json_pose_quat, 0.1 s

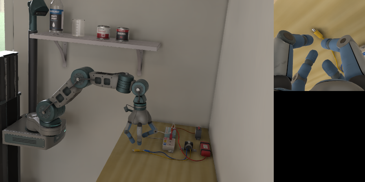R 656 -194 65, 7 1 -100, 99 13 7, 32, tips 0 -30 157, 18 0 158, 0 21 124, -18 0 158. Base. Camera 801 -1598 678, -12 96 -25, 99 15 9
{"arm": {"position": [0.656, -0.194, 0.065], "rotation": [0.025, 0.661, 0.750, 0.027], "gripper": 0.032, "thumb": [0.000, -0.030, 0.157], "index": [0.018, 0.000, 0.158], "middle": [0.000, 0.021, 0.124], "ring": [-0.018, 0.000, 0.158]}, "base": [0.000, 0.000, 0.000]}

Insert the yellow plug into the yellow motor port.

{"arm": {"position": [0.655, -0.190, 0.051], "rotation": [0.023, 0.661, 0.750, 0.025], "middle": [0.000, 0.020, 0.125]}}
